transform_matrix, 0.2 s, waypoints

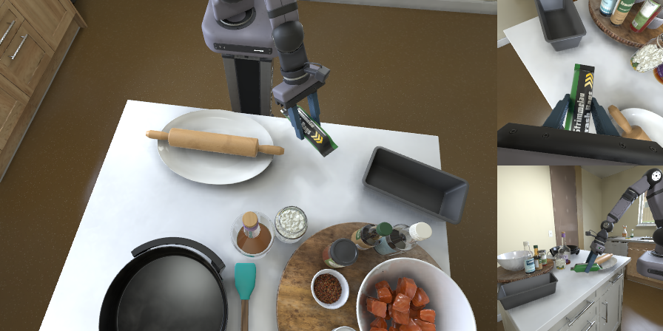R 395 266 75, 32 32 -89, 72 -70 1, 50. Camera 823 201 807, -37 -11 -92, -16 99 -5
matrix: 0.619 0.719 0.317 0.395 0.645 -0.695 0.317 0.266 0.448 0.009 -0.894 0.075; gripper: 0.050

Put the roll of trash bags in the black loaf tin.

matrix: 0.562 0.765 0.314 0.409 0.694 -0.643 0.323 0.300 0.449 0.036 -0.893 0.107; gripper: 0.040
